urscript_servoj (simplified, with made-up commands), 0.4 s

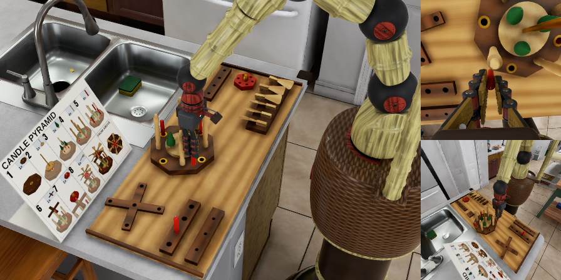R joints -11 18 38 91 1 32 18, 562 110 129, 0 1 -100, -12 -99 -1, 12. Torso joints 424. Base. Camera 94 1247 1385, 24 -67 -70, -94 -34 0
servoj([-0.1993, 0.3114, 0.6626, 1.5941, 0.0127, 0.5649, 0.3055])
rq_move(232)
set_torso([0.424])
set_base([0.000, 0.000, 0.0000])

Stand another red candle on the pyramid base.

servoj([-0.1109, 0.3077, 0.6855, 1.6182, -0.0067, 0.5267, 0.1116])
rq_move(255)
